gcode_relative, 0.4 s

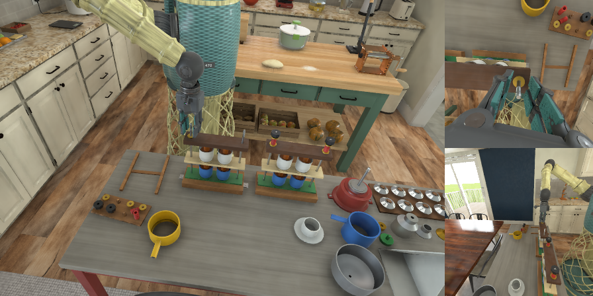R 599 -123 1108, 1 0 -100, -49 -87 -1, 33. Camera 1343 -193 1674, -73 19 -66, 19 98 7

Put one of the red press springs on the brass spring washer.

G91 G1 X15.1 Y-17.7 Z48.4
